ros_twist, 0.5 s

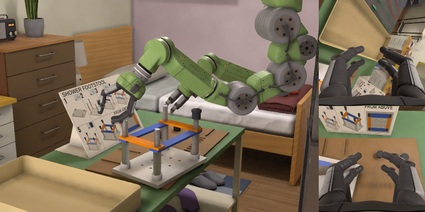R 494 -153 184, 61 -10 -78, -17 -99 -1, 46, tips 18 -31 147, 18 31 147, -18 32 147, -18 -31 146. L 564 428 318, 58 28 -77, 73 25 64, 35, tips 18 26 147, 18 -26 147, -18 -26 146, -18 25 146. Base. Camera 74 1671 741, 24 -93 -29, -97 -26 1

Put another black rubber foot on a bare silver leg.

right_twist: {linear: {x: 0.082, y: -0.093, z: -0.157}, angular: {x: 0.00, y: -0.01, z: -0.13}}
right_gripper: {position: 0.046}
right_thumb: {thumb_x: 0.000, thumb_y: 0.000, thumb_z: 0.000}
right_index: {index_x: 0.000, index_y: 0.000, index_z: 0.000}
right_middle: {middle_x: 0.000, middle_y: 0.000, middle_z: 0.000}
right_ring: {ring_x: 0.000, ring_y: 0.000, ring_z: 0.000}
left_twist: {linear: {x: 0.000, y: 0.000, z: 0.000}, angular: {x: 0.00, y: 0.00, z: 0.00}}
left_gripper: {position: 0.035}
left_thumb: {thumb_x: 0.000, thumb_y: 0.000, thumb_z: 0.000}
left_index: {index_x: 0.000, index_y: 0.000, index_z: 0.000}
left_middle: {middle_x: 0.000, middle_y: 0.000, middle_z: 0.000}
left_ring: {ring_x: 0.000, ring_y: 0.000, ring_z: 0.000}
cmd_vel: {linear: {x: 0.000, y: 0.000}, angular: {z: 0.000}}
